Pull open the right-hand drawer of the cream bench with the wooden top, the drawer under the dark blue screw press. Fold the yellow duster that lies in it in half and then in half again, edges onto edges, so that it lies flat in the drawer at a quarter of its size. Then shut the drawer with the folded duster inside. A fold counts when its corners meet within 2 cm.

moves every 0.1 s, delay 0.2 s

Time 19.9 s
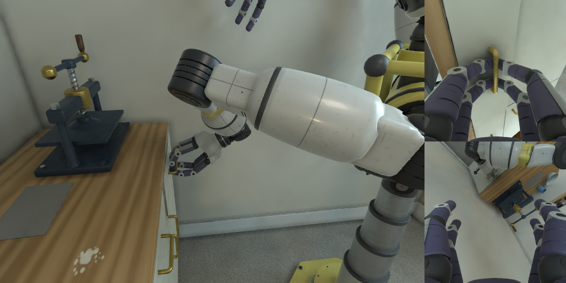C527 R521498508444582491460464416202t529383735i529616735m471616735r471384735e682447542 L455653483414550488549587506000t529510732i529492730m471491731r471508732e490538408

L519497503t500501501i500497502m500497502r500499500
L526498504t500487495i500517493m500515492r500481491
L532499504t500476489i500538481m500537479r500463481
L543499506t500473486i500547474m500547473r500458476
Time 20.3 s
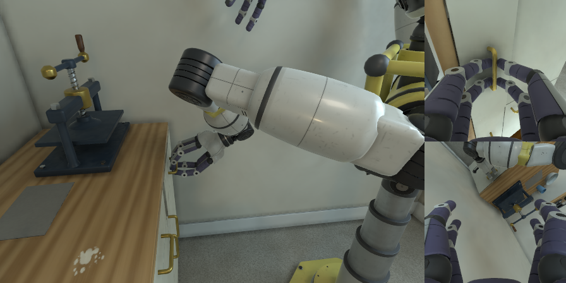C527 R521498508444582491460464416202t529383735i529616735m471616735r471384735e682447542 L461653484414550489549587506004t529512734i529482735m471483736r471512734e491538410

L551499506m500545473
L555498507m500545474
L556498507r500460477
L557498507e520505534
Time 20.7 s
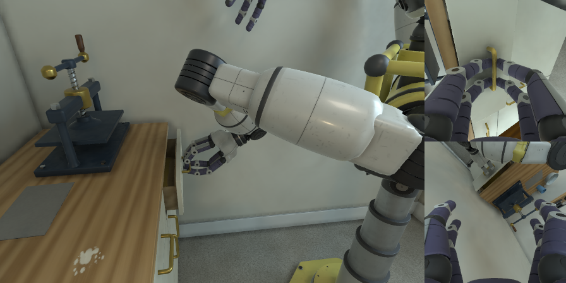C527 R521498508444582491460464416202t529383735i529616735m471616735r471384735e682447542 L478653486414550490549587506002t529511733i529484735m471485735r471511734e495540418

L558498507e530493542
L559498507e539481547
L558498507e544478547
L557498507e548477545
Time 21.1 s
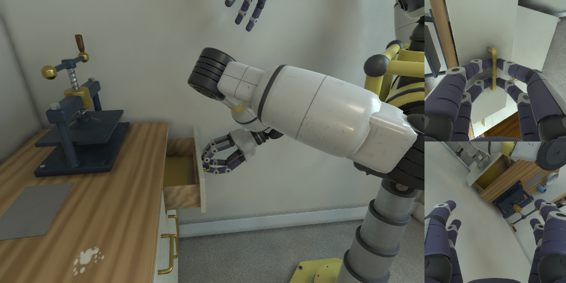C527 R521498508444582491460464416202t529383735i529616735m471616735r471384735e682447542 L499653489414549490549587506002t529512733i529484735m471485735r471511734e505537434

L557498507e544486540
L557498507e534499532
L554498506
L546498505
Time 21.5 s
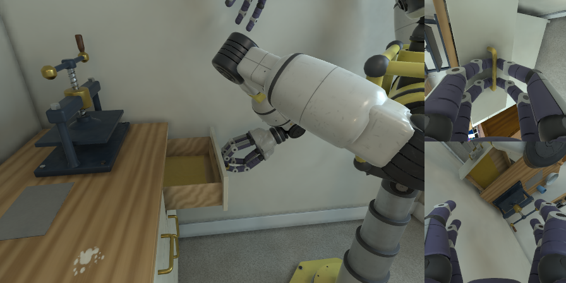C527 R521498508444582491460464416202t529383735i529616735m471616735r471384735e682447542 L521653492414549490549587506002t529512733i529484735m471485735r471511734e522532450

L536498504e525498519
L527499503e528487517
L524498503i500538478m500537478r500461477e525487514
L520496503t500474486i500533481m500535480r500460477
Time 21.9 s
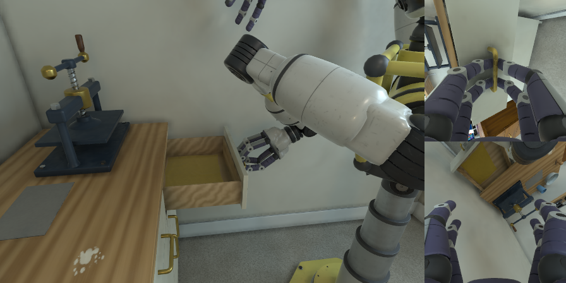C527 R521498508444582491460464416202t529383735i529616735m471616735r471384735e682447542 L536653493414549489549587506000t529510733i529494731m471492731r471509733e532532458

L518497503
L513497502
Lr500460477
hold
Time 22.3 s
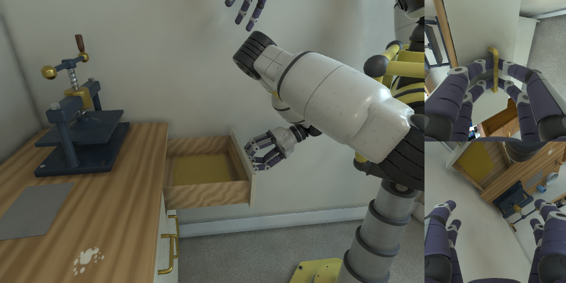C527 R521498508444582491460464416202t529383735i529616735m471616735r471384735e682448542 L540653494414549488549587506000t530510733i529494731m471492731r471509733e537532461

hold
L508494501t500488495i500515493m500517493r500481491
L511491502t500503501i500495502m500497502r500503501
L517487503t500516502i500481503m500484503r500515501e499501500
L522482503502501499500t500525500i500465502m500467502r500530500e503498501
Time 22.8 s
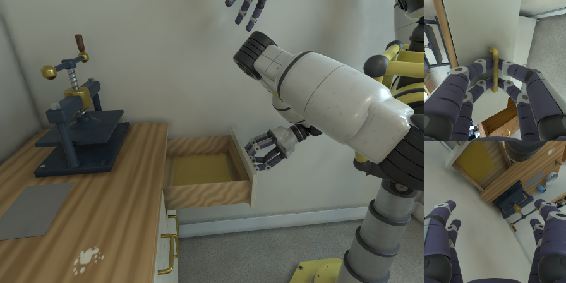C527 R521499508444582491460464416202t529383735i529616735m471616735r471384735e682448542 L541652494414550488549587506000t530514734i529492733m471492733r471512735e537532461

L523474503503501497500t500533498i500453499m500456500r500540497e505479497
L515467502505500494500t500540499i500458500m500458500r500543498e505457488
L502462500508500490500t500533500i500469500m500467500r500533500e490443470
L489459498510499487500t500518501i500485501m500483501r500517501e469447452
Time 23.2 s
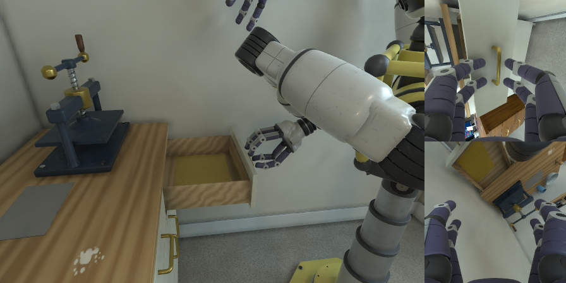C527 R522498508444582491460463416202t529383735i529616735m471616735r471384735e683447542 L549641495417555492555583510089t530557734i529442734m471444734r471558733e538524459

L482457498512498485500m500493500r500505501e454458440
L481460498512497485500
L480463498512495486500
L479469497511492488500
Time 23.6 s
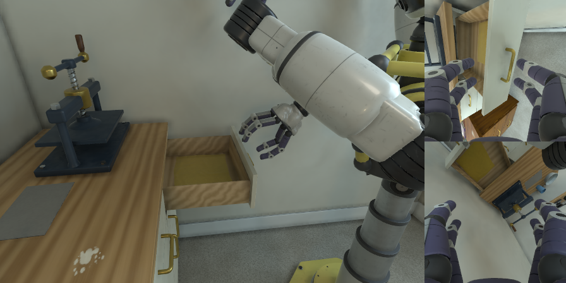C527 R521498508444582491460463416202t529383735i529616735m471616735r471384735e683447542 L544627495428570501568569523110t530568735i529432735m471433735r471568734e522505436

L478479498510489491500
L478485498510486493500
L481493498509484495500
L481496498508483496500
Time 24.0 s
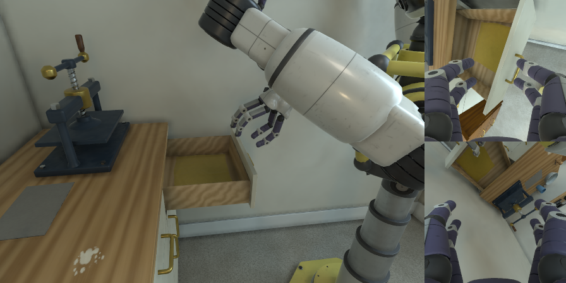C527 R521498508444582491460463416202t529383735i529616735m471616735r471384735e683447542 L535617494441580503572551546110t530568735i529432735m471433734r471568734e509503416

L482499498507483497500
L482498498507484497500
L482498498507484497500
L481498498508484496500e490503483
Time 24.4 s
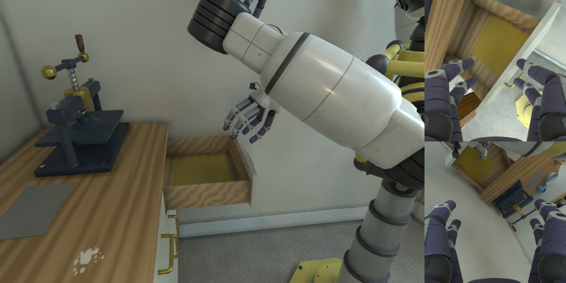C527 R522498508444582491460463416202t529383735i529616735m471616735r471384735e682447542 L527616493445584498560541568110t530568735i529432735m471433734r471568734e504505409

L482499498507485496500e491503484
L481498498508484496500e490504483
L482499498508484496500
L481499497508484496500
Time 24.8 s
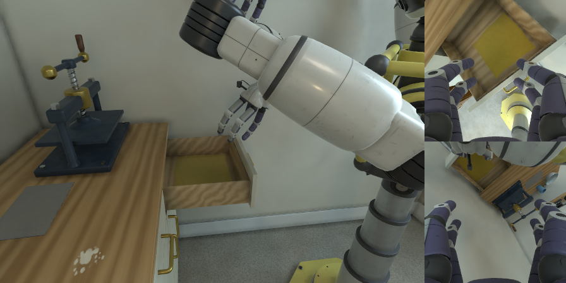C527 R522498508444582491460463416202t529383735i529616735m471616735r471384735e682447542 L520616491451587495544529585110t530568735i529432735m471433734r471568734e499507402

L480500497507484496500
L478500497507484496500
L473504497507484495500
L468508497507484495500
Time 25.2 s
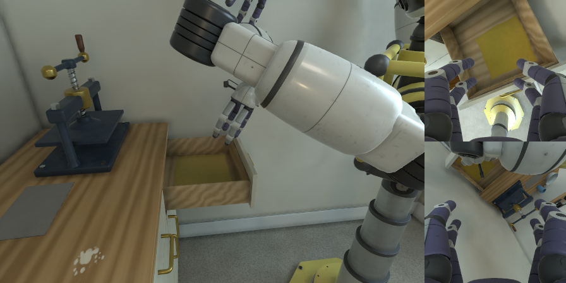C527 R522498508444582491460463416202t529383735i529616735m471616735r471384735e683447542 L513616490457590494526519595110t530568735i529432735m471433734r471568734e495510395

L462513496507484495500e483523474
L458516496507485495500e482527472
L456518495507486495500
L458517496507487496500
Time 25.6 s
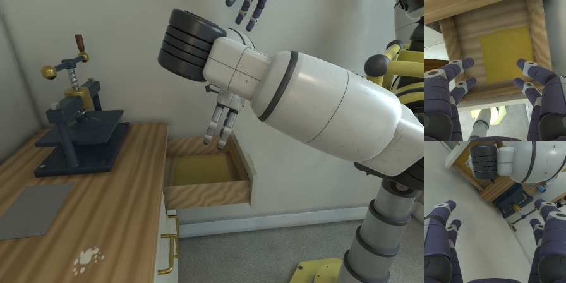C527 R522498508444582491460463416202t529383735i529616735m471616735r471384735e683448542 L498621488467594494504508600110t530568735i529432735m471433734r471568734e488519384

L469513497505490497500
L479508498504493499500
L490503500
L497500500501500501500
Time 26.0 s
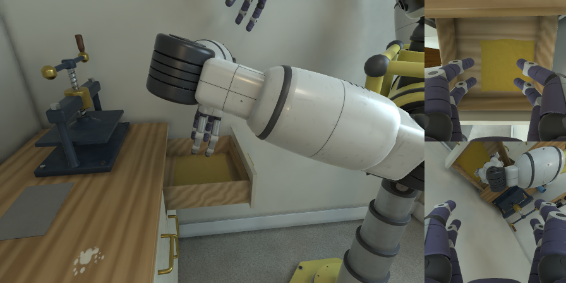C527 R521498508444582491460463416202t529383735i529616735m471616735r471384735e683447542 L484627487473596496487500599110t530568735i529432735m471433734r471568734e484527376

hold
hold
L501506504500500499500
L501513507500500496500
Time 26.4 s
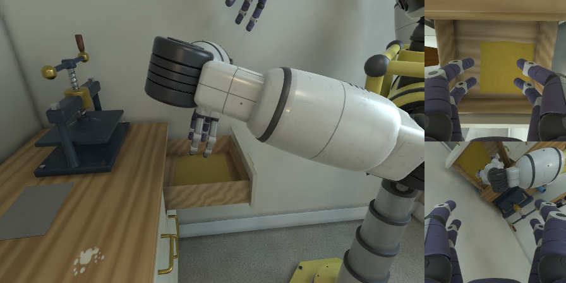C527 R521498508444582491460464416202t529383735i529616735m471616735r471384735e682447542 L483627487473596497488500599110t530568735i529432735m471433734r471568734e484527375

L500523512501501493500
L500530516501501491500
L501537519502500489500e496526512
L501540521502500488500
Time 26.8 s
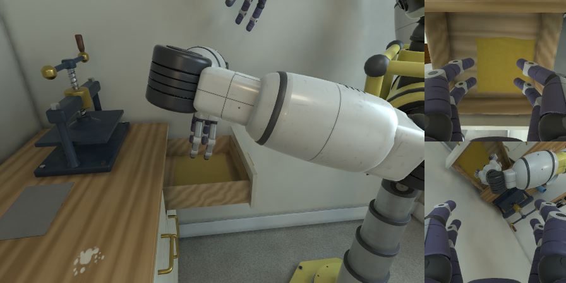C527 R522498508444582491460464416202t529383735i529616735m471616735r471384735e682447542 L484637492484599497488501599110t530568735i529432735m471433734r471568734e483533379

L501539519502501489500
L501536516503501491500
L500532510503500495500
L500529504502500498500
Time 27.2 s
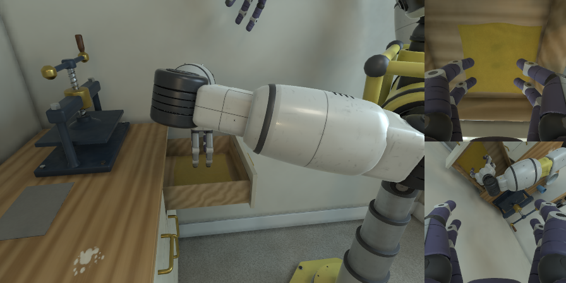C527 R522498508444582491460464416202t529383735i529616735m471616735r471384735e682447542 L485653500499600498489502599110t530568735i529432735m471433734r471568734e482546385

L500522501
L500516500
L500512500
L500510500
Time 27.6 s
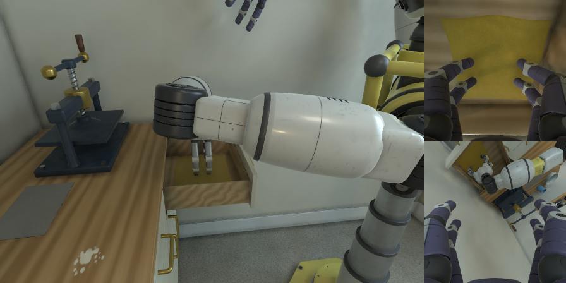C527 R522498508444582491460464416202t529383735i529616735m471616735r471384735e682447542 L485662501500600499489501599110t530568735i529432735m471433734r471568734e481552386

L500506500
hold
L500505499500500500500
Lr500501501
L500504498
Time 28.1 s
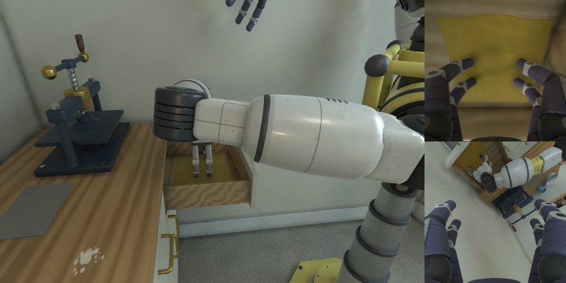C527 R522498508444582491460464416202t529383735i529616735m471616735r471384735e682447542 L485663501500600500489500599110t530568735i529432734m471433734r471567734e481553386

L501504494
L502504488m500499501
L503504482500499500500e497496485
L503504479
L503503479r500498500
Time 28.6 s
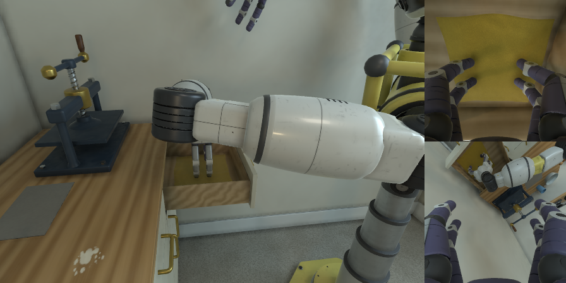C527 R522498508444582491460463416202t529383735i529616735m471616735r471384735e682447542 L486663498500600500489499599109t530568735i529433734m471434734r471569735e480552382

L503503479499499499500m500496501
L503503481i500499500
L502503485500499500500m500496500r500498500
L501503491
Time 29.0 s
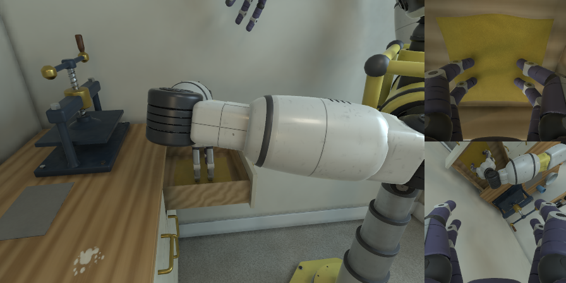C527 R522498508444582491460463416202t529383735i529616735m471616735r471384735e682447542 L487663489500600500487500599110t530568735i529433735m471433735r471569735e479551375

Li500499500m500496500
hold
Li500498500
L500501498t500494500i500505500m500504500r500494500
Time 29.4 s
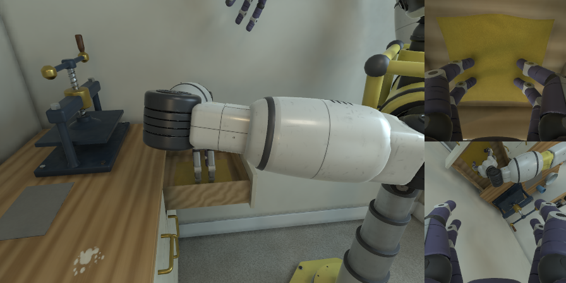C527 R522498508444582491460463416202t529383735i529616735m471616735r471384735e682447542 L488663487500600500487500599110t530568735i529433734m471432735r471567735e479551373

L500496499t500488500i500512500m500512500r500488500
L500488499t500488500i500512500r500488500
L502478502500499500500t500488500i500512500m500512500r500488500
L505473507500498500500t500488500i500512500m500512500r500488500
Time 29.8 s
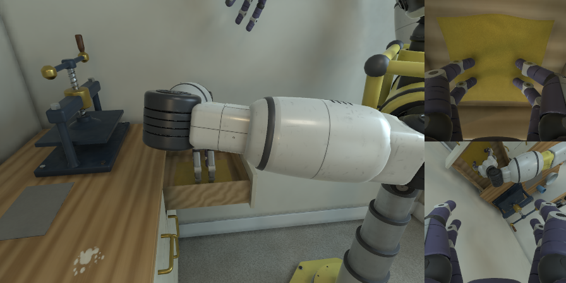C527 R521498508444582491460464416202t529383735i529616735m471616735r471384735e682447542 L488662487500600500487500599094t530560735i529440734m471439735r471560735e479550372

L514480517499495500500t500488500i500512500m500512500r500488500
L522490526499491500500t500487500i500512500m500512500r500488500e506491530
L528496533499489500500t500487500i500512500m500512500r500488500e508494538
L530497536500489500500t500487500i500512500m500512500r500488500e510494541
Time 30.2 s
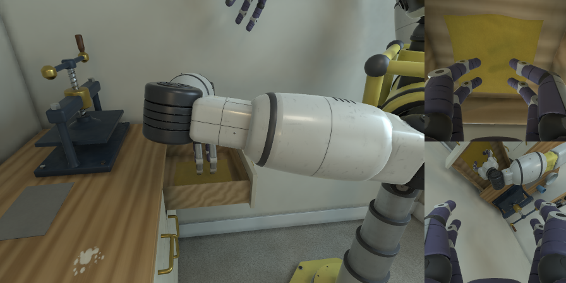C527 R522498508444582491460464416202t529383735i529616735m471616735r471384735e682447542 L491653491500600500481500598065t530545735i529454735m471453735r471546735e480546378

L529498534500489500500t500494500i500511500m500512500r500490500
L525499529501491500500t500496500i500505500m500505500r500495500
L518499521501493500500i500501500m500501500r500499500
L512500513501496500500t500495498i500505498m500505498r500494498
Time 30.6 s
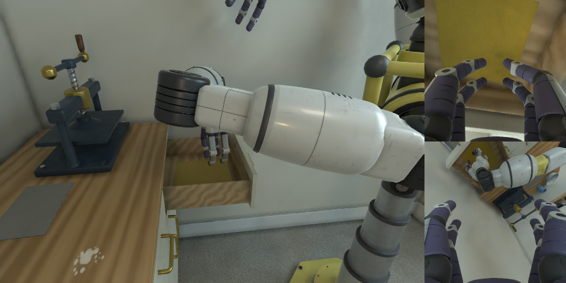C527 R522498508444582491460464416202t529383735i529616735m471616735r471384735e682448541 L503652506500600499465501594038t530531735i529467735m471467735r471532735e484544394

L506500507501498500500t500500499i500502500m500503500r500498500
Lt500501500
hold
hold
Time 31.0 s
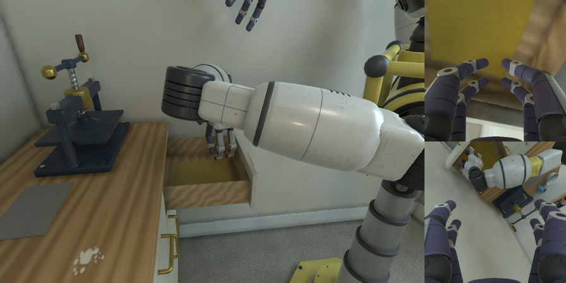C527 R522498508444582491460464416202t529383735i529616735m471616735r471384735e682448542 L507652511499600499460500592033t530529734i529471734m471470734r471529734e485544398

L499506501
L499512502500501500500
L499518502
L498519502500501500500
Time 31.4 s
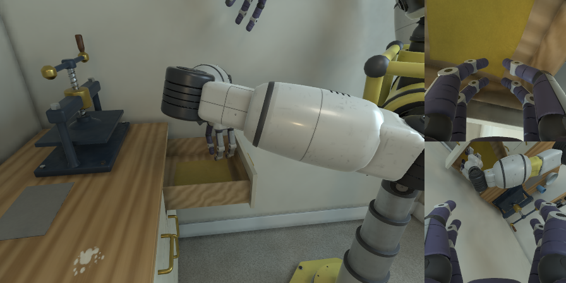C527 R522498508444582491460464416202t529383735i529616735m471616735r471384735e682448542 L507654511500600500460500592035t530530734i529470734m471470735r471530735e485545398

L498516501
L499513501
L500510501
L501509500
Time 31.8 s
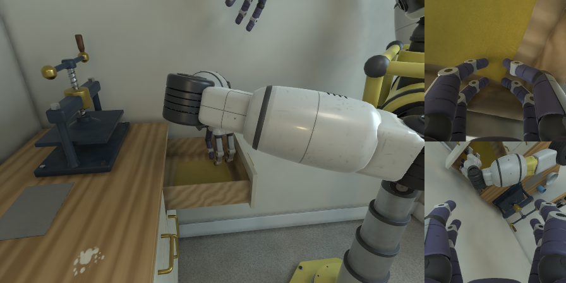C527 R521498508444582491460464416202t529383735i529616735m471616735r471384735e682448542 L506661512500600499461501592035t530530734i529470734m471470735r471530735e485549400

L500506500
hold
hold
Lr500501500
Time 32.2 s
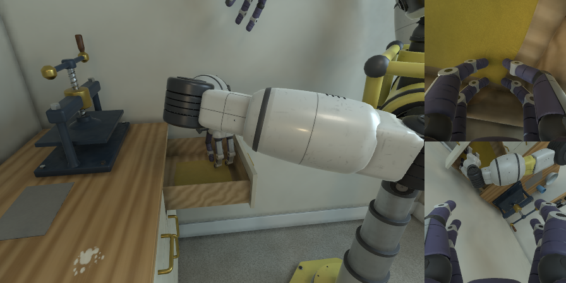C527 R522498508444582491460464416202t529383735i529616735m471616735r471384735e682448542 L507663512500600500461500592035t530530734i529470734m471470735r471529734e485551400

Lt500495500i500505500m500505500r500496500
L501503498
L501503497i500505500m500505500r500496500
L501503496t500496500i500505500m500505500r500496500
L501502496t500496500i500505500m500504500r500496500
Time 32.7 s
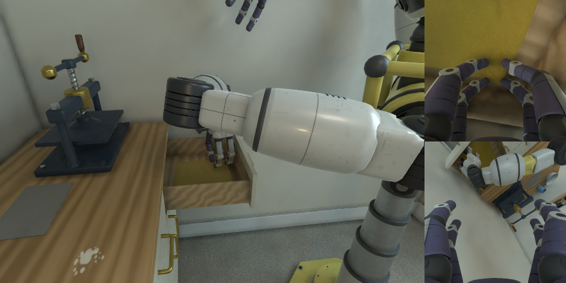C527 R522498508444582491460464416202t529383735i529616735m471616735r471384735e682448542 L507663512500600500461500592026t530525734i529474734m471475734r471526734e485550399

L501502496t500496500i500505500m500504500r500496500
L501502496t500496500i500505500m500504500r500496500
L501502496t500496500i500505500m500504500r500496500
L501502497t500496500i500505500m500504500r500496500
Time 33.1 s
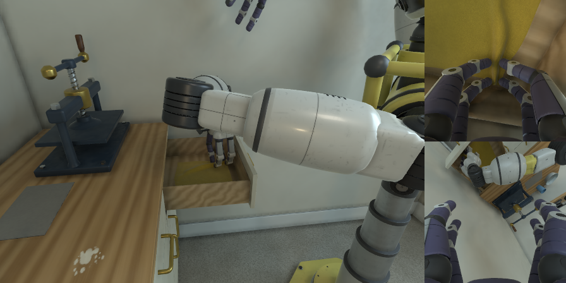C527 R522498508444582491460463416202t529383735i529616735m471616735r471384735e682448542 L507663510500600500461500592016t530521734i529479734m471480734r471522734e485550398

L501502497t500496500i500505500m500504500r500496500
L502502496t500496500i500504500
L502502496t500496501i500505501m500503501r500496501
L502502496t500496501m500503501
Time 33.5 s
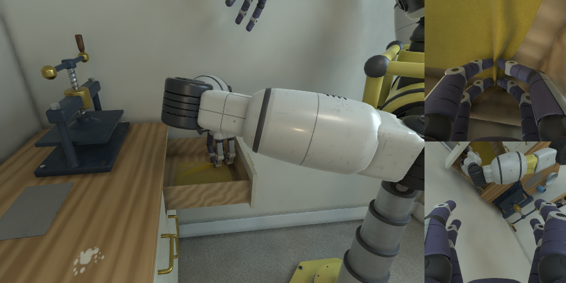C527 R522498508444582491460463416202t529383735i529616735m471616735r471384735e682448542 L508663509500600500461500592004t530515734i529486734m471485734r471517734e484550397

Lt500496500i500505500m500503500r500496500
Lt500499499i500506499m500505500r500495500
Lt500499499i500507499m500505500r500495500
Li500502499r500494500
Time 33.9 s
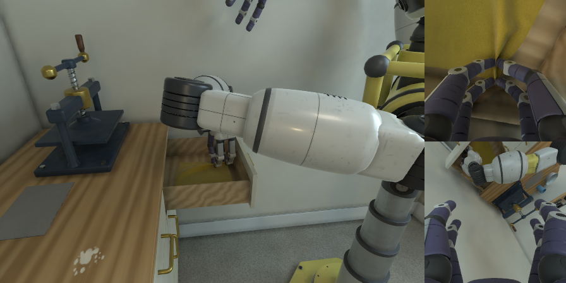C527 R522498508444582491460463416202t529383735i529616735m471616735r471384735e682448542 L508663508499600500461500592000t530514735i529489735m471488735r471514735e484550397

Lt500496498i500504498m500503498r500496498
L500503499t500492497i500508496m500508496r500492496
L500498496499502500500t500490497i500512495m500512495r500488495
L499490493499503500500
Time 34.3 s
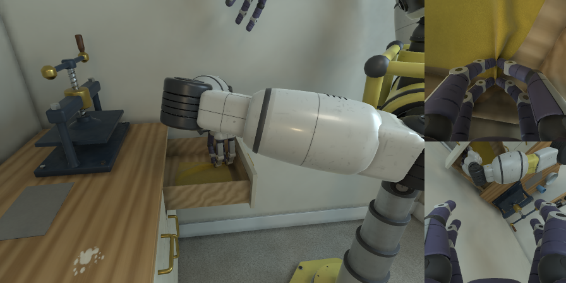C527 R522498508444582491460464416202t529383735i529616735m471616735r471384735e682448542 L508663508500600500461500592000t530515735i529490735m471488735r471513735e484550396

L498482490500505500500
L499477487500506499500e498484487
L500476481499509499500t500491496i500513495r500488495e497485483
L501476477498511498500e496488479
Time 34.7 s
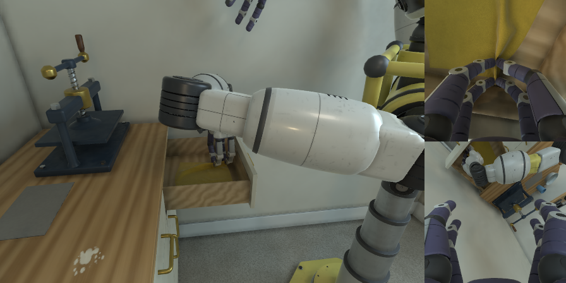C527 R521498508444582491460463416202t529383735i529616735m471616735r471384735e682448542 L508658505500600500466500594000t530514736i529489736m471488735r471513735e483546392

L502476474498511498500
L502478474498510498500
L502483480498509499500
L501489487497506499500
